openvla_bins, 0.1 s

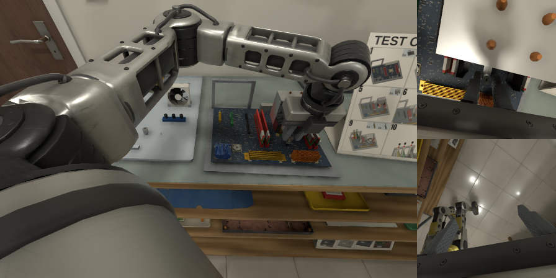R 515 210 -69, 0 71 70, 69 51 -52, 110. L 221 -10 458, 1 51 86, 100 2 -2, 22. Base. Head 46 45. Camera 373, 0 -71 -70

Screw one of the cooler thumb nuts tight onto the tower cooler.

128 128 128 128 128 128 255 128 128 128 127 105 89 51 128 128 128 128 128
